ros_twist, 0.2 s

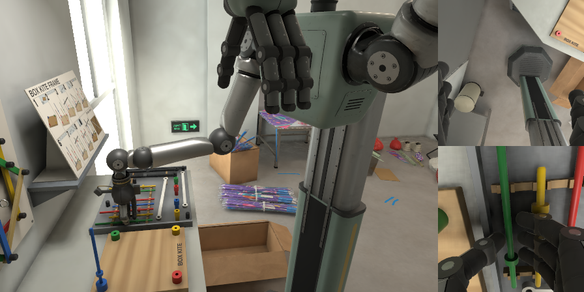R 543 -320 38, -1 0 -100, -33 -95 0, 12, tips 0 -15 145, 23 15 147, 0 15 147, -23 15 147. L 440 260 603, 0 0 -100, 0 -100 0, 126, tips 0 76 145, 23 -74 147, 0 -74 147, -23 -74 147. Base. Camera 657 570 670, -44 -81 -38, -88 47 2

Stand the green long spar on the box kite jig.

right_twist: {linear: {x: -0.003, y: -0.002, z: -0.018}, angular: {x: 0.00, y: 0.00, z: 0.00}}
right_gripper: {position: 0.013}
right_thumb: {thumb_x: 0.000, thumb_y: 0.000, thumb_z: 0.000}
right_index: {index_x: 0.000, index_y: 0.000, index_z: 0.000}
right_middle: {middle_x: 0.000, middle_y: 0.000, middle_z: 0.000}
right_ring: {ring_x: 0.000, ring_y: 0.000, ring_z: 0.000}
left_twist: {linear: {x: 0.000, y: 0.000, z: 0.000}, angular: {x: 0.00, y: 0.00, z: 0.00}}
left_gripper: {position: 0.126}
left_thumb: {thumb_x: 0.000, thumb_y: 0.000, thumb_z: 0.000}
left_index: {index_x: 0.000, index_y: 0.000, index_z: 0.000}
left_middle: {middle_x: 0.000, middle_y: 0.000, middle_z: 0.000}
left_ring: {ring_x: 0.000, ring_y: 0.000, ring_z: 0.000}
cmd_vel: {linear: {x: 0.000, y: 0.000}, angular: {z: 0.00}}
